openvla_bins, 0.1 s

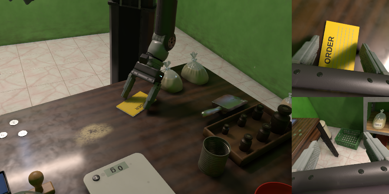R -510 -396 1101, -49 74 -46, -85 -28 44, 94. L -34 10 933, -42 90 5, -78 -39 49, 87. Camera 568, 6 -82 -58

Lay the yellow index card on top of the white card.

128 128 128 128 128 128 255 128 128 128 128 128 128 235
